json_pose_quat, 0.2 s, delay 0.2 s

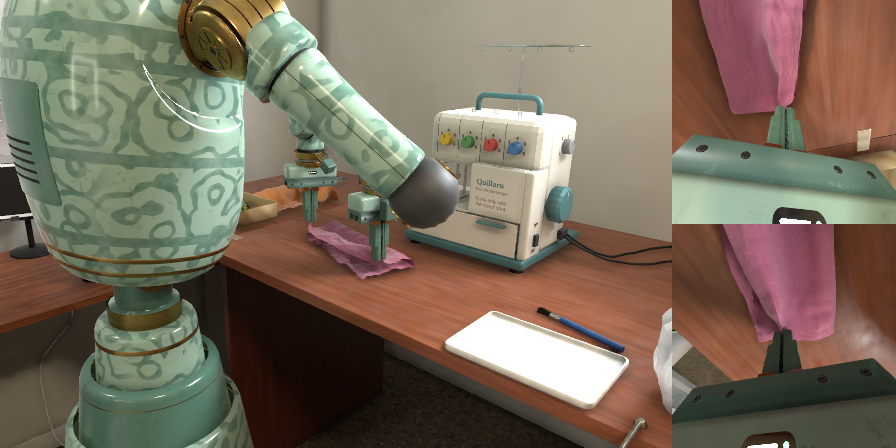R 375 -211 41, 1 -1 -100, 98 -22 1, 2. L 424 48 47, 0 0 -100, -90 44 0, 2. Base. Camera -355 -870 416, 65 69 -31, 73 -68 0
{"right": {"position": [0.375, -0.211, 0.041], "rotation": [0.008, 0.781, 0.624, -0.001], "gripper": 0.002}, "left": {"position": [0.424, 0.048, 0.047], "rotation": [0.000, 0.527, -0.850, -0.002], "gripper": 0.002}, "base": [0.000, 0.000, 0.000]}

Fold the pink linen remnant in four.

{"right": {"position": [0.368, -0.211, 0.026], "rotation": [0.008, 0.784, 0.621, -0.001], "gripper": 0.004}, "left": {"position": [0.416, 0.049, 0.028], "rotation": [0.001, 0.534, -0.845, -0.003], "gripper": 0.004}}
